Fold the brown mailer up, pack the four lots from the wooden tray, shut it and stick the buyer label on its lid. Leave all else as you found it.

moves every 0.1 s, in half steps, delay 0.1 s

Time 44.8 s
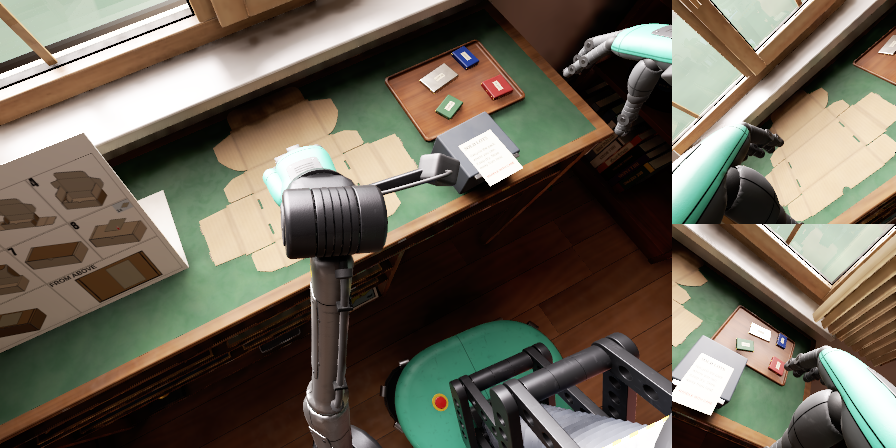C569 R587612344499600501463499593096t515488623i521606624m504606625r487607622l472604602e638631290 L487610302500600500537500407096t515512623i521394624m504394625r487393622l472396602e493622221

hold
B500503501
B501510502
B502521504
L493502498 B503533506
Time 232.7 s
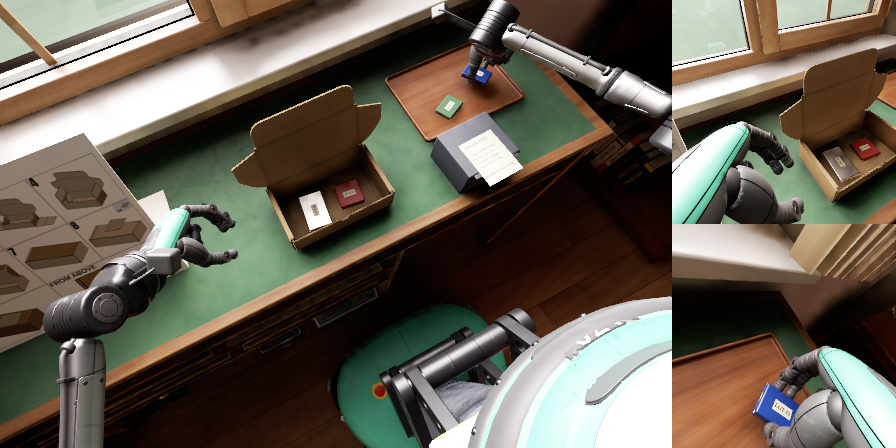C569 R567662406500600500554500584033t515522624i524570625m506569625r491540559l479539554e610602321 L448633298551585516529500404033t515478624i524429625m506429625r490460566l479460559e447595185

R496456493r499501498l500501499
R490414479500496500500e532482507
R480400454500478500500e560482500
R471424428500456500500r500502499l500501499
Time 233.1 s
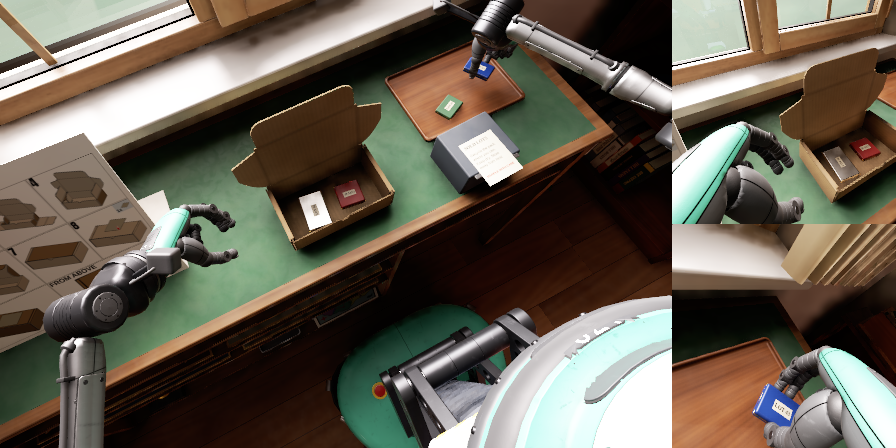C569 R566655405500600501554500584033t515522624i524570625m506569625r490540557l479541552e613601321 L448633299551585516529500404033t515478624i524429625m506429625r490460566l479460559e447595185

R468452418497442500500
R466466422498438501500
R465482430498438501500
R465492433498438501500
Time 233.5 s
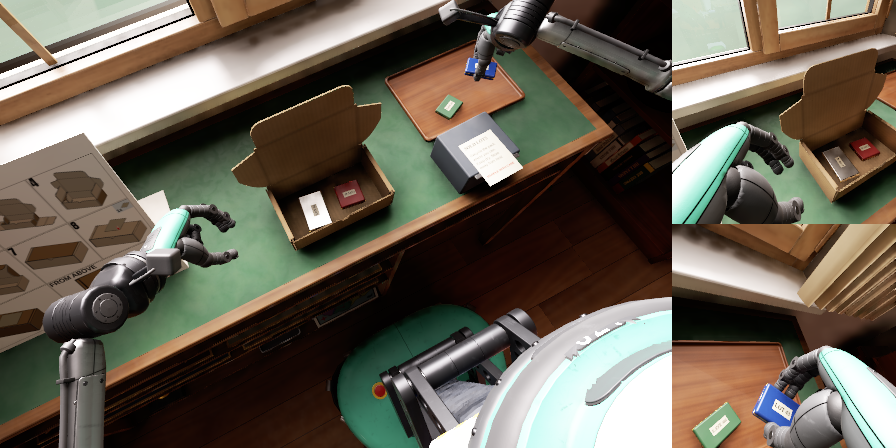C569 R560643390500600501522499598033t515522624i524570625m506569625r490542556l478542551e627599318 L448633298551585516529500404033t515478624i524429625m506429625r490460566l479460559e447595185

R464496436497438500500
R464496436497438500500
R464496436498438501500e538476492
R464498436498438501500
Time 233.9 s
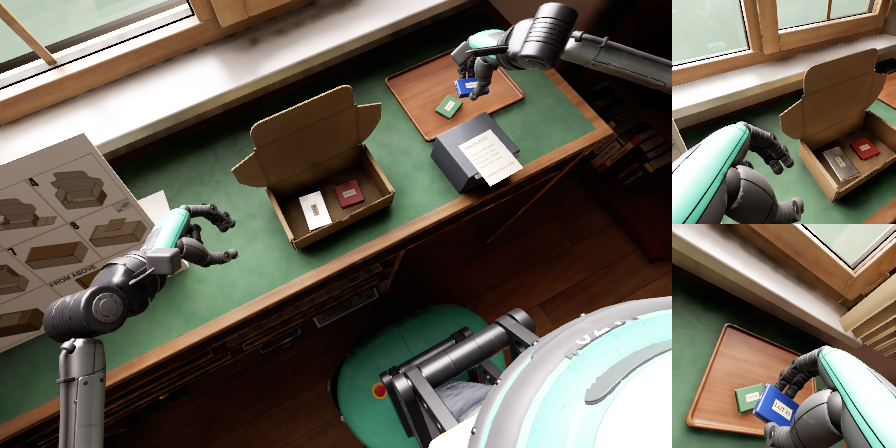C569 R553642377500600500480500598033t515522624i524570625m506569625r490542556l478542551e636596315 L448633298551585516529500404033t515478624i524429625m506429625r490460566l479460559e447595185

R466498437498438501500
R466498435498438501500
R466496435498438501500t500517496r500501499
R464496436498438501500
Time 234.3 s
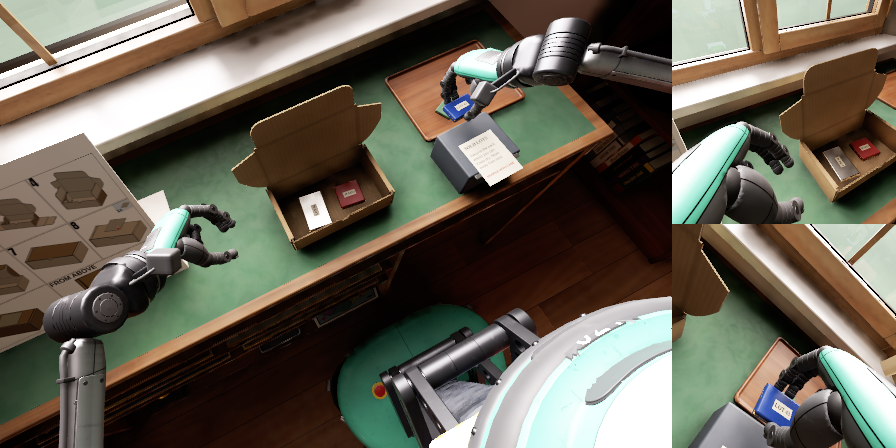C569 R546642363500600500437500578033t515521624i524570625m506569625r490542556l478542551e642592314 L448633298551585516529500404033t515478624i524429625m506429625r490460566l479460559e447595185

R466496437498438501500
R463498437498438501500
R451500445498438501500
R436504449498438501500
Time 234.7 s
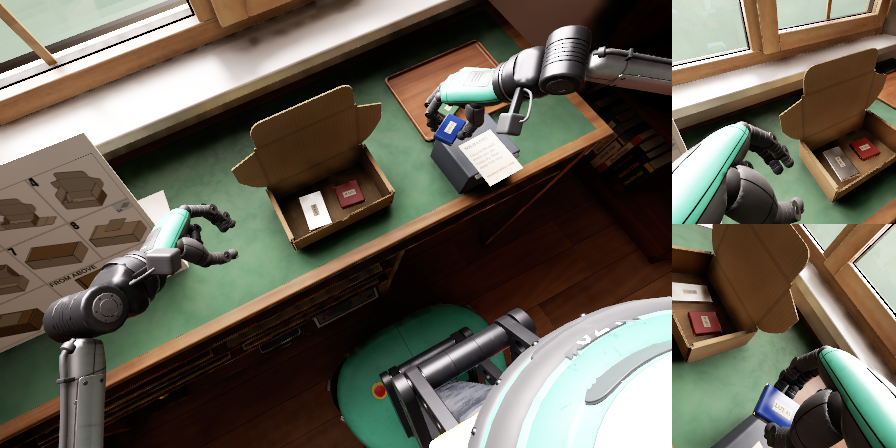C569 R540641352500600500413500550033t515521624i524569625m506569625r490543556l478542551e642591314 L448633298551585516529500404033t515478624i524429625m506429625r490460566l479460559e447595185

R425504454500438500500
R420506455500438500500
R419508456498438501500
R420508457498442501500
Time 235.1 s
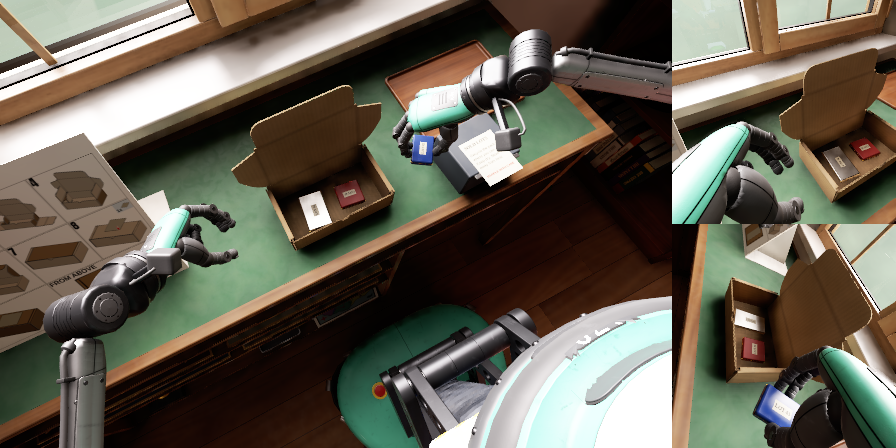C569 R526642342501600501400500509033t515521624i524569625m506569625r490543556l478542551e631595319 L448633298551585516529500404033t515478624i524429625m506429625r490460566l479460559e447595185

R413510461498456501500
R404516466500472500500
R393520469501484502500e397514508
R390520472501490502500
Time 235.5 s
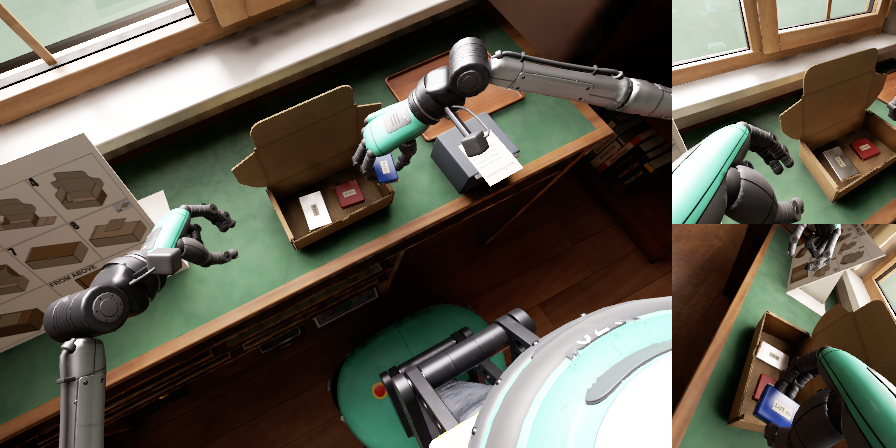C569 R506645333501600500403501476033t515521624i524569625m506569625r490543556l478542551e607600323 L448633298551585516529500404033t515478624i524429625m506429625r490460566l479460559e447595185

R390520472501494502500
R394526474501494502500
R411550478501494502500
R433574483501492502500
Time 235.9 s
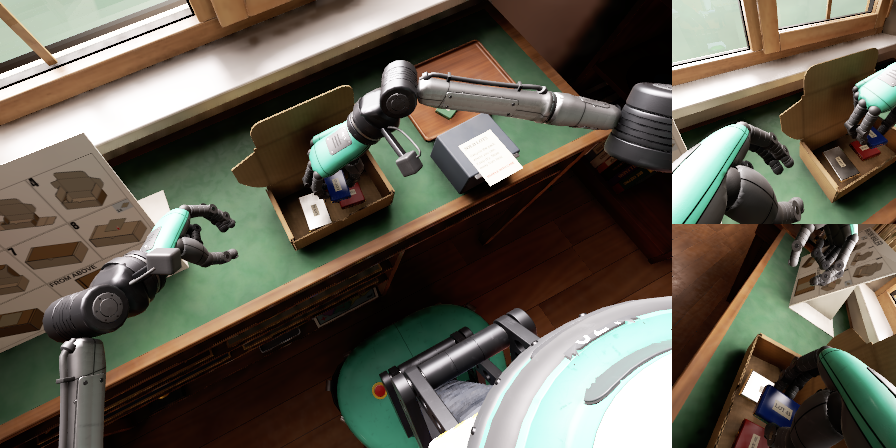C569 R487649328500600500404500471033t514521624i524569625m506569625r490543556l478542551e591601321 L448633298551585516529500404033t515478624i524429625m506429625r490460566l479460559e447595185

R463566490
R486544496
R501528502
R504526502
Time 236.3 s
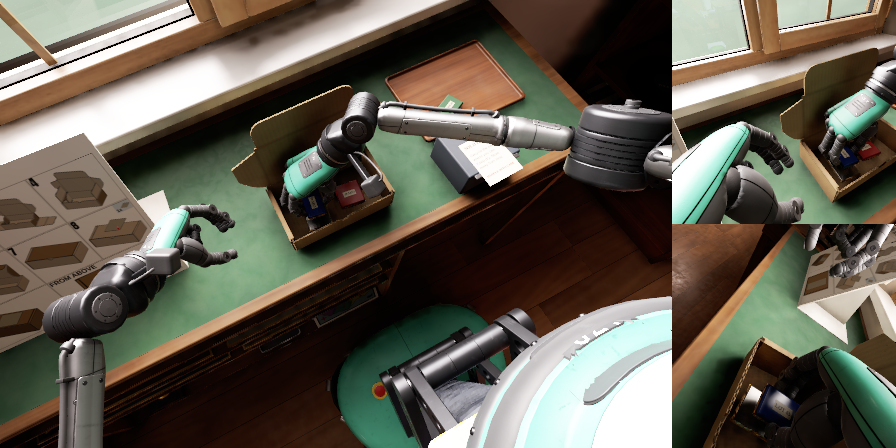C569 R477661325500600500406500467033t514521624i524569625m506569625r490543556l478542551e580603316 L448633298551585516529500404033t515478624i524429625m506429625r490460566l479460559e447595185

R503524500
R500522500
R500514500
hold
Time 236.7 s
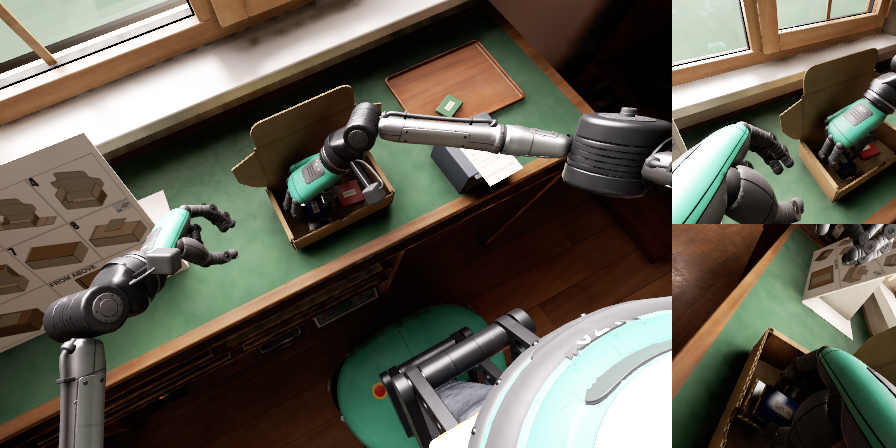C569 R478666326500600500405500468033t514521624i524569625m506569625r490543556l478542551e580605315 L448633298551585516529500404033t515478624i524429625m506429625r490460566l479460559e447595185

hold
Rt500513497i499494498m500493498
Rt500504499i500498499m500498499
R500498500t500499500i500501500m500501500
R500490500i500502500
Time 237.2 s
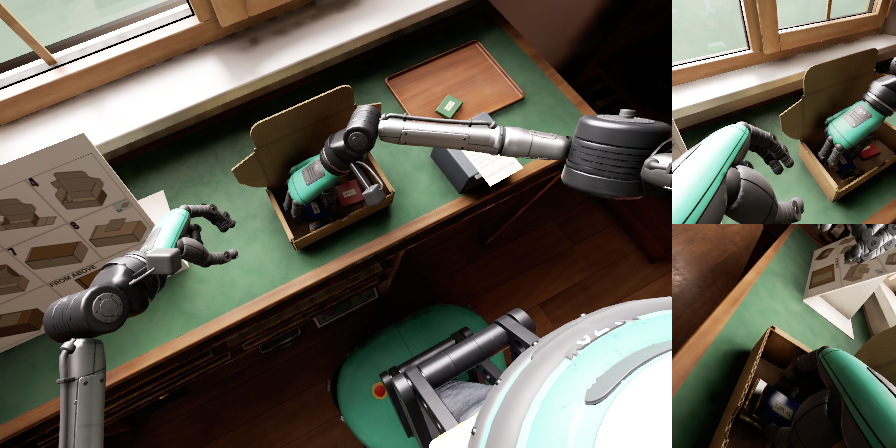C569 R477667326500600501405500468034t514520624i524569625m506569625r490543556l478542551e579605314 L448633298551585516529500404033t515478624i524429625m506429625r490460566l479460559e447595185

R502452499t500499500i500502500m500502500
R507414496t500498500i500502500m500502500
R532410504500502500500t500495500i500506500m500507500r500499501l500499501e547476534
R561434514499504498500t501493500i500509500m500510500r500499502l501498503
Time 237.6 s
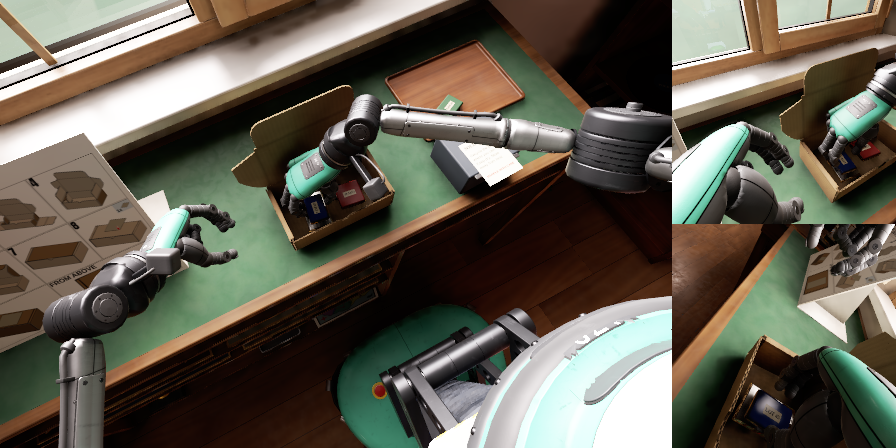C569 R478658325499600501405500468038t514519624i524572625m506572625r490543556l478542551e582603317 L448633298551585516529500404033t515478624i524429625m506429625r490460566l479460559e447595185

R590458524499508498500t501495500r500499505l501498505
R604470528499508498500r500499504l500499503
R612474531499510498500r500499506l500500502
R611476532499510498500r500499505l500500502
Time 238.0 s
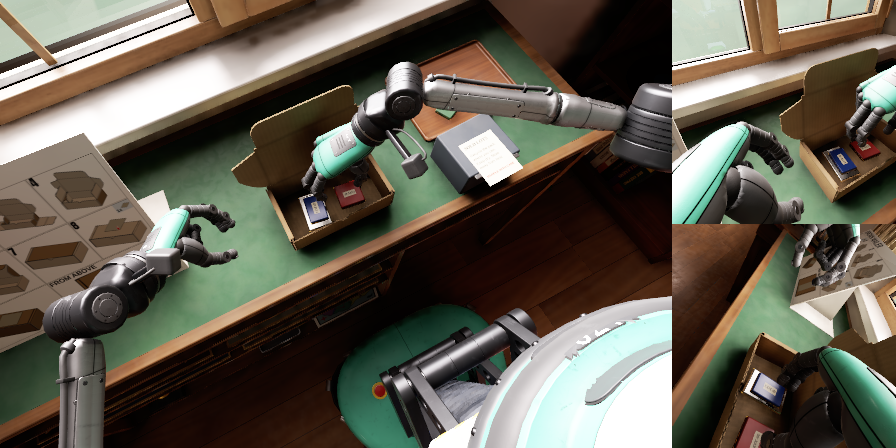C569 R493648329500600501404500472053t515512624i524580625m506581625r490541560l479539555e598601322 L448633298551585516529500404033t515478624i524429625m506429625r490460566l479460559e447595185

R610478535499512498500r500499504
R609482539497516500500l500500502
R607486546499524498500
R603488552499530498500l500500502e595464486
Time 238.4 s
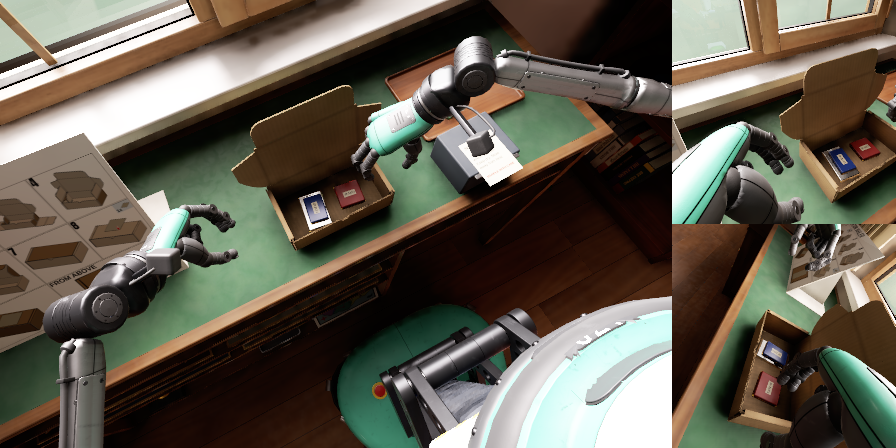C569 R515643336500600501402500480054t515512624i524581625m506582625r490540565l478539557e619598322 L448633298551585516529500404033t515478624i524429625m506429625r490460566l479460559e447595185

R602488556500532500500
R597490560500534500500l501500501
R574500576499544498500
R549508592499554498500
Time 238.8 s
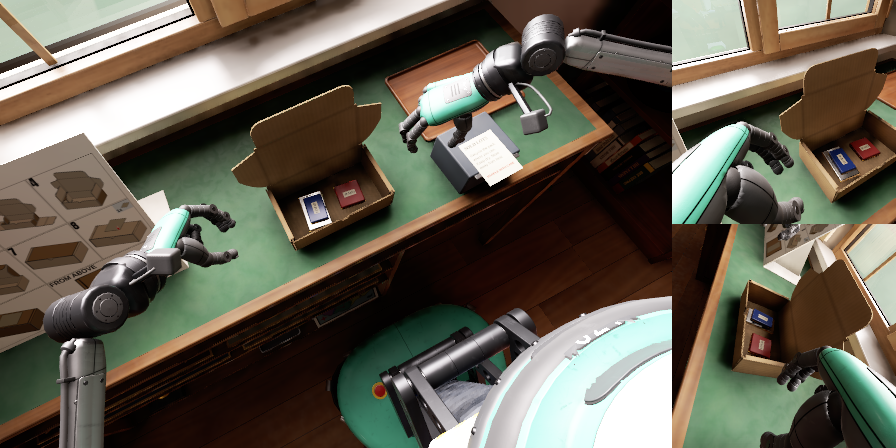C569 R535641347499600501400499502054t515512624i524581625m506582625r490540566l478539559e638590318 L448633298551585516529500404033t515478624i524429625m506429625r490460566l479460559e447595185

R534514602500560500500
R531516602502558499500
R531528596502550499500
R531542594502540499500
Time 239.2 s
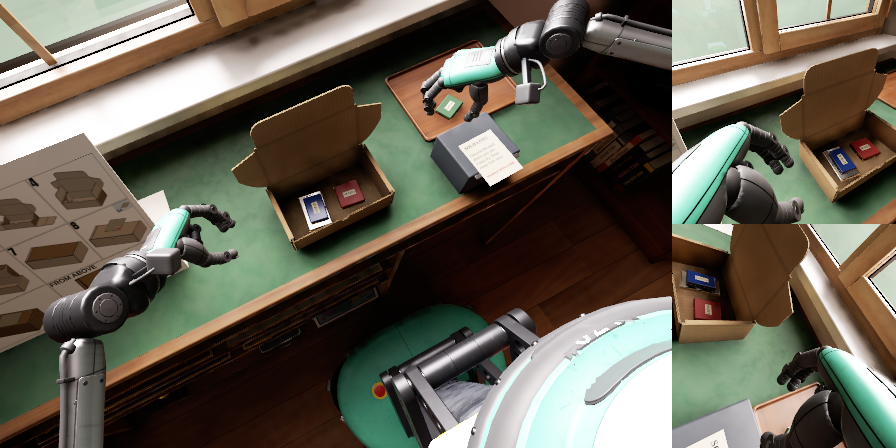C569 R544644366500600500408500540054t515512624i524581625m506582625r490540566l479539559e640589317 L448633298551585516529500404033t515478624i524429625m506429625r490460566l479460559e447595185

R533558590502528499500
R531562581502520499500
R520544551
R508520519503504500500
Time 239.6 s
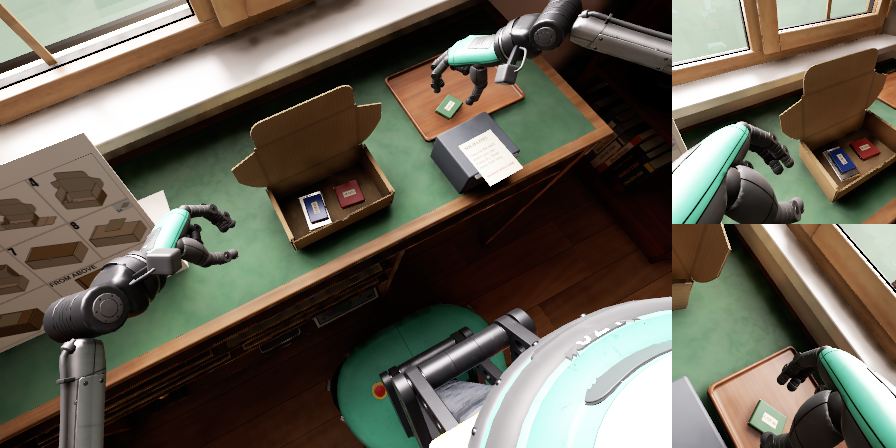C569 R550653384500600499419500559054t515512624i524581625m506582625r490540566l479539559e635593318 L448633298551585516529500404033t515478624i524429625m506429625r490460566l479460559e447595185

hold
hold
R500500500500500500500
hold
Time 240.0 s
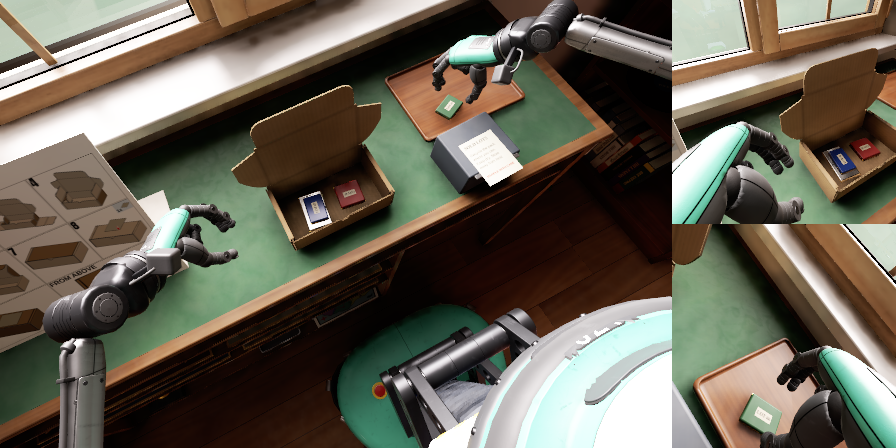C569 R551656387500600501420499560054t515512624i524581625m506582625r490540566l479539559e634594318 L448633298551585516529500404033t515478624i524429625m506429625r490460566l479460559e447595185

hold
R500524500i500501500
R503546500
R504554499
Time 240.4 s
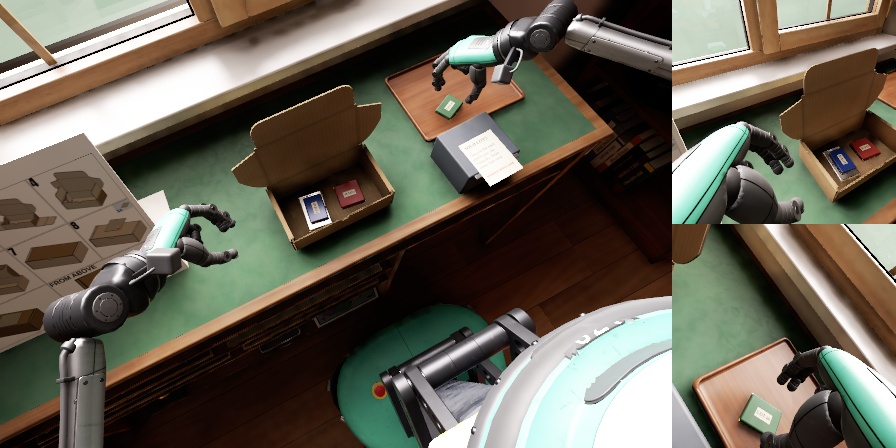C569 R551657387500600500420500560054t515512624i524581625m506582625r490540566l479539559e633594318 L448633298551585516529500404033t515478624i524429625m506429625r490460566l479460559e447595185

R501540502
R500536500
R499532498
R502522499
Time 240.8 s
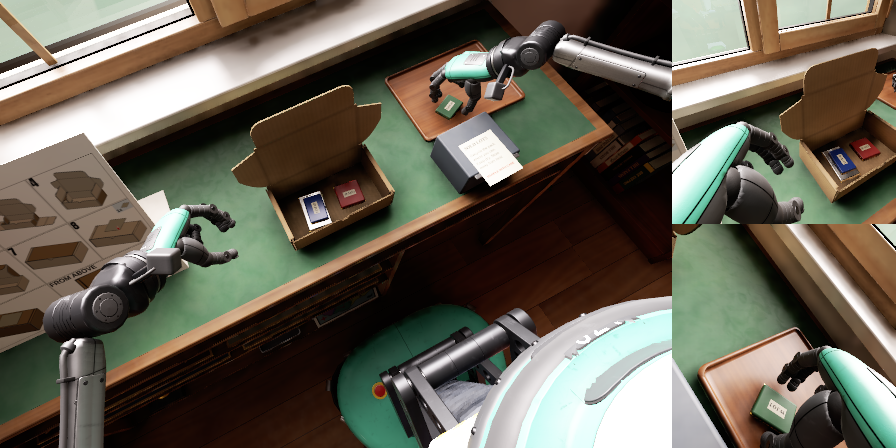C569 R551668387500600500420500560054t515512624i524581625m506582625r490540566l479539559e630598317 L448633298551585516529500404033t515478624i524429625m506429625r490460566l479460559e447595185

hold
R502504499
hold
hold
Rt500505500i500495500m500496500
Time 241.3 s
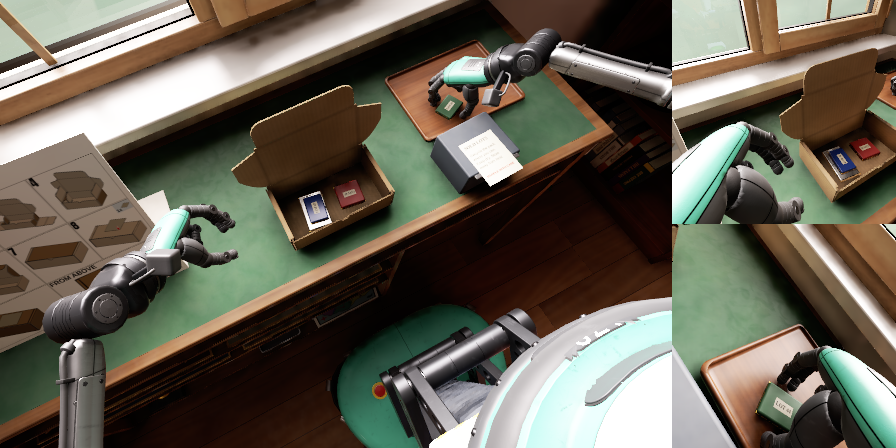C569 R551669387500600501420499560054t515512624i524581625m506581625r490540566l479539559e630598317 L448633298551585516529500404033t515478624i524429625m506429625r490460566l479460559e447595185

hold
Ri500495500m500496500
Rt500505500i500495500m500496500
Rm500496500
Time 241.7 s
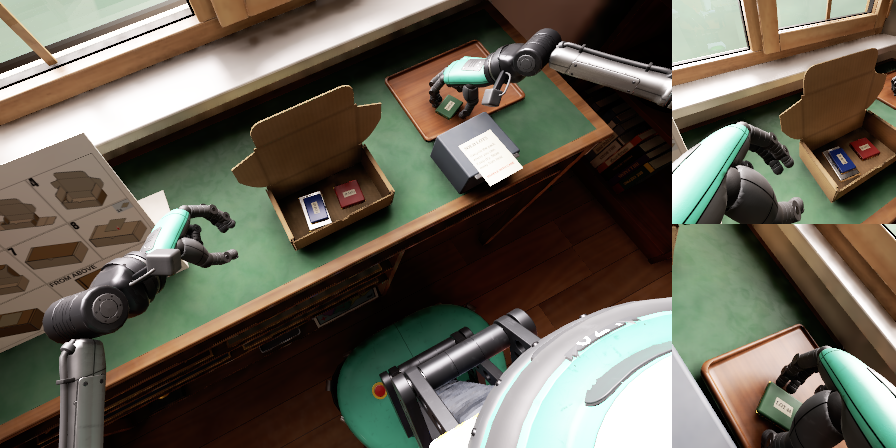C569 R551669387500600500420499560048t515514624i524577625m506578625r490540566l479539559e630598317 L448633298551585516529500404033t515478624i524429625m506429625r490460566l479460559e447595185

Rt500505500i500496500m500496500
Ri500496501m500496501
Rt500505500m500496501
Rt500505500i500495500m500495500
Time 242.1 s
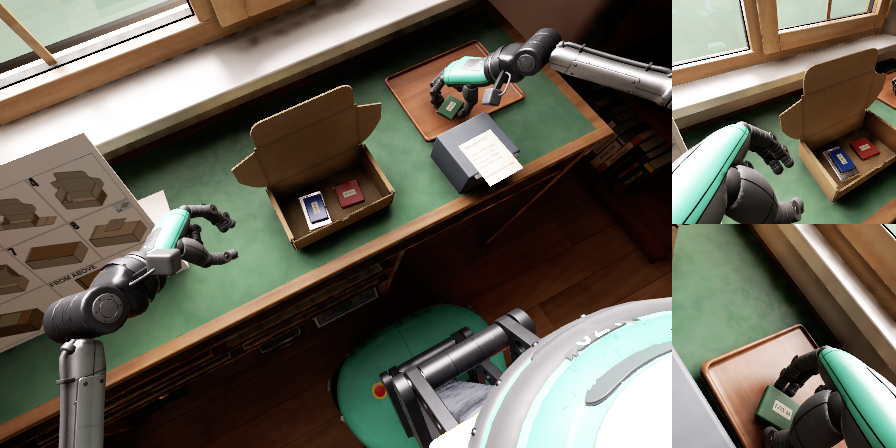C569 R551669387500600500420499560039t515518624i524572626m506573625r490540566l479539559e630598317 L448633298551585516529500404033t515478624i524429625m506429625r490460566l479460559e447595185

Rt500500499i500493500m500494500
Rt500504499i500496499m500498499
Rt501512498i499495498m500496498r500501498l500500498
R503498497t502520497i499493498m500494498r500500497
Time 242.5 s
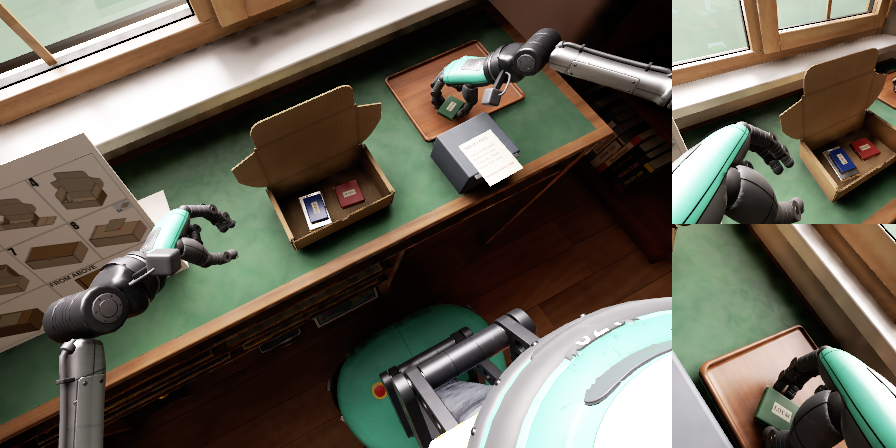C569 R551669387499600501420499560037t515518624i524570626m506570625r490540566l479539559e630598317 L448633298551585516529500404033t515478624i524429625m506429625r490460566l479460559e447595185

R502484499i499491498m500493497l500500497
R500470500m500492497r500500497
R501460502t501517496i499490498m500491497r500500497l501501498
R501468502r500500497l501501498e511482507
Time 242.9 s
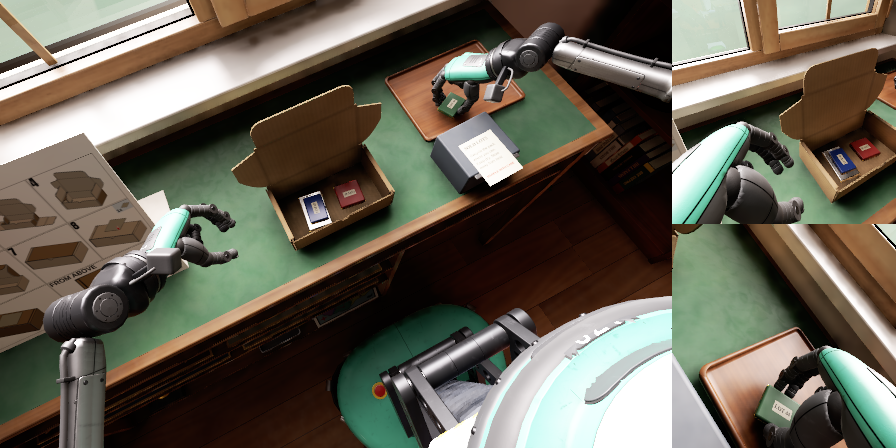C569 R551665387500600500420500560035t515520624i524570625m506570625r491540562l479539556e631597317 L448633299551585516529500404033t515478624i524429625m506429625r490460566l479460559e447595185

hold
Rr500500497l500500498
hold
Rm499492498r499501498l500500498
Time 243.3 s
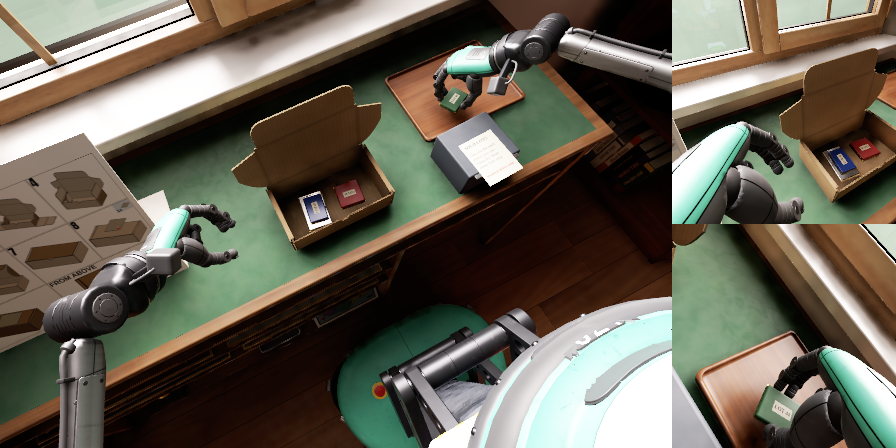C569 R551662387500600500420500560035t515520624i524570625m507570625r491540558l479540553e632595318 L448633298551585516529500404033t515478624i524429625m506429625r490460566l479460559e447595185

R500492497
R495456491
R490420479r500501499l500501499
R480410457500492500500
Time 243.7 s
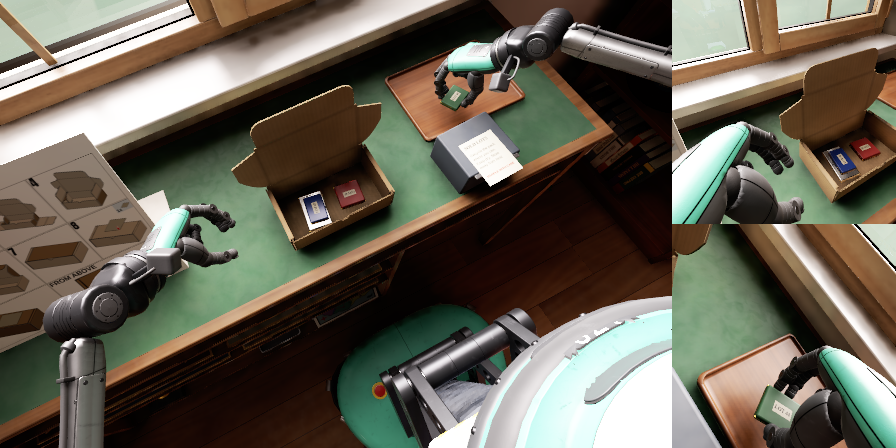C569 R551657386500600500420499560035t515520624i524570625m506570625r490541557l479540552e633594318 L448633299551585516529500404033t515478624i524429625m506429625r490460566l479460559e447595185

R473428431500484500500
R468448415500472500500r500502499
R467464408499462498500
R467480405497452500500
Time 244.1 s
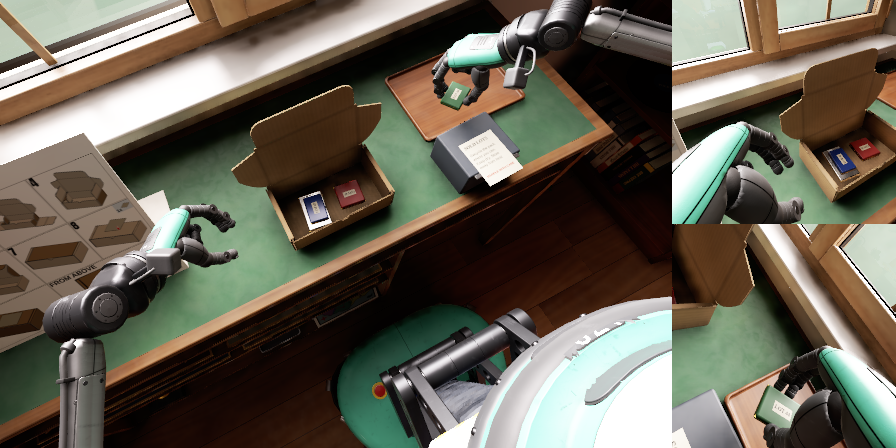C569 R545643370500600501411499546035t515520624i524570625m506570625r490543556l478541551e640589317 L448633298551585516529500404033t515478624i524429625m506429625r490460566l479460559e447595185

R467490402497444500500
R466494403497442500500
R459496407497444500500
R439500421498452501500
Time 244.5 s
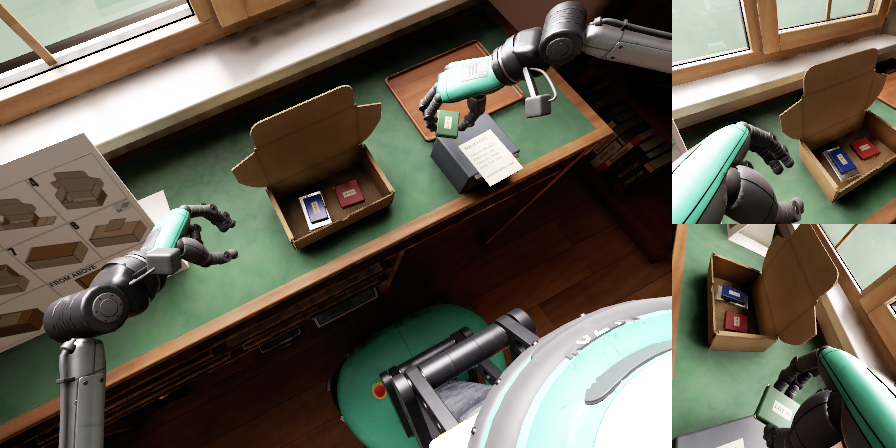C569 R539641354500600501401500515035t515520624i524570625m506570625r490543556l478541551e640589317 L448633298551585516529500404033t515478624i524429625m506429625r490460566l479460559e447595185

R418508433498460501500
R404510445498468501500
R401512447499470498500e413528524
R402514457500474500500e407522520
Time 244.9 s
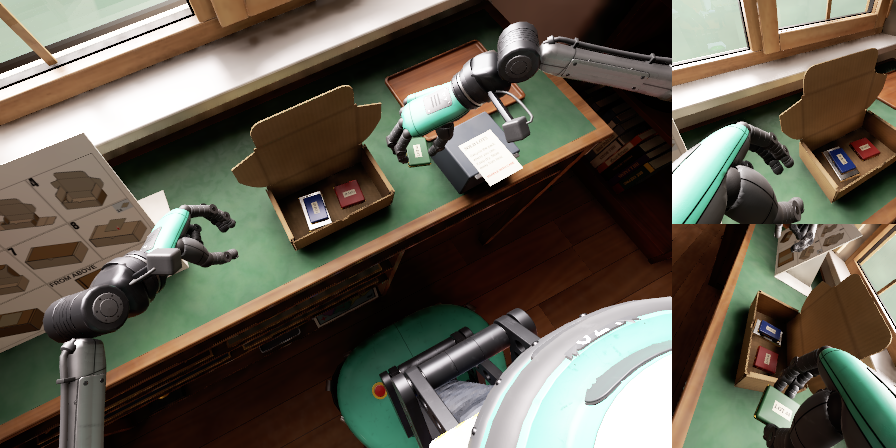C569 R523643340500600500401500488035t515520624i524570625m506570625r490543556l478541551e629595320 L448633298551585516529500404033t515478624i524429625m506429625r490460566l479460559e447595185

R401520469500478500500
R398526478498484501500
R402536486501486502500
R428556498501488502500
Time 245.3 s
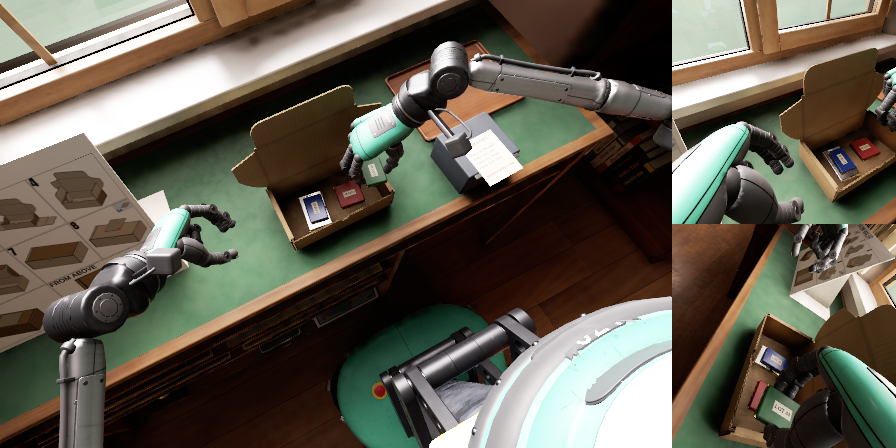C569 R503647334501600499404500474035t515520624i524570625m506570625r490543556l478541551e609599323 L448633298551585516529500404033t515478624i524429625m506429625r490460566l479460559e447595185

R459574503501490502500
R485566504501494502500
R497544503
R503528503
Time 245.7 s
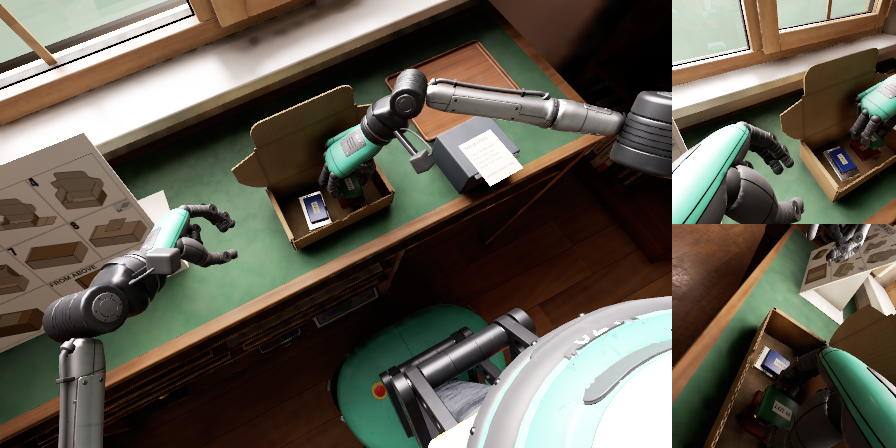C569 R495660334500600500405500467035t515520624i524570625m506570625r490543556l478541551e597603320 L448633298551585516529500404033t515478624i524429625m506429625r490460566l479460559e447595185

R501524502
R500524500
R502524499
R502516499
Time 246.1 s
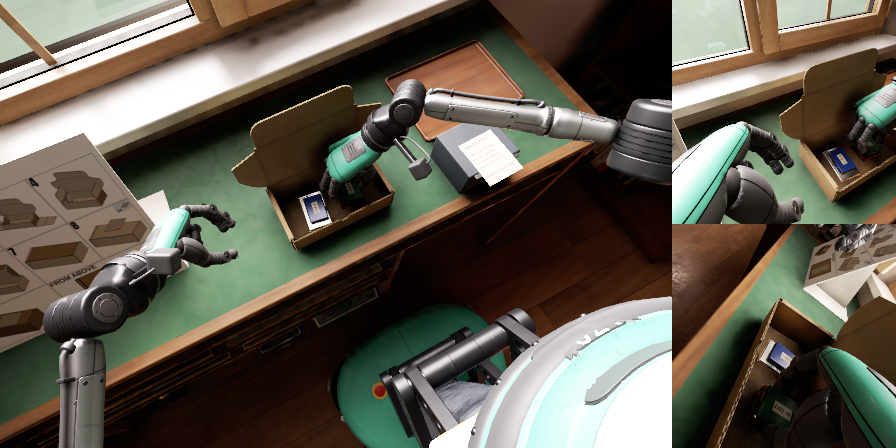C569 R495665334500600500405500468035t515520624i524570625m506570625r490543556l478541551e596605319 L448633298551585516529500404033t515478624i524429625m506429625r490460566l479460559e447595185

hold
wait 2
Rt501509499i499495499m500496499 Lt500503500i500496500m500496500
Rt499500500i500499500m500499500
Rt500499500i500501500m500501500 Lt500503500
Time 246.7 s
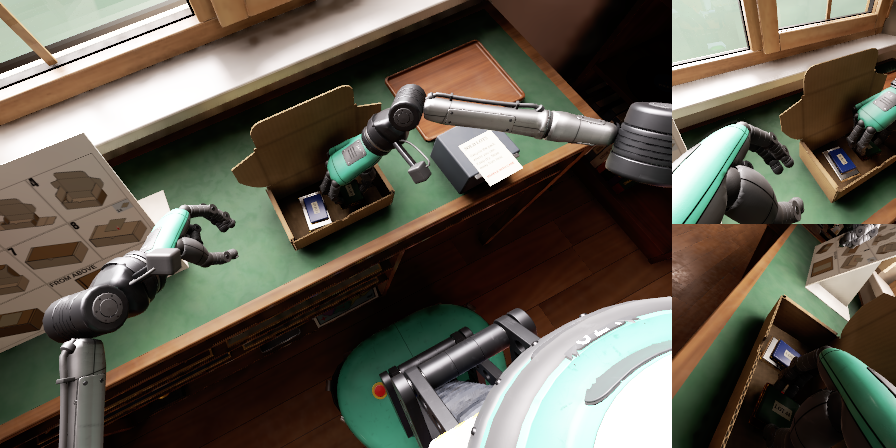C569 R495666334500600501405500468035t515520624i524570625m506570625r490543556l478541551e596605319 L448633298551585516529500404035t515478624i524428625m506428625r490460566l479460559e447595185

Rt500499500i500502500m500502500
Rt500499500i500503500m500503500
Rt500498500i500503500m500503500
Rt500496500i500506500m500505500r500499504l500499501
